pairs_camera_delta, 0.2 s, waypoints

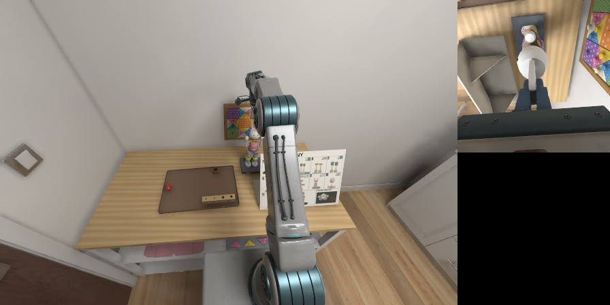R 156 -149 842, 20 70 69, -7 -69 72, 7. Base. Camera 1562, 0 -72 -70

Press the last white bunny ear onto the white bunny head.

position x=+0 y=+1 z=+2 rotation rx=+0.0 ry=-0.1 rz=+0.1 grip=-7 | base forward=+0 left=+0 turn_left=+0.0
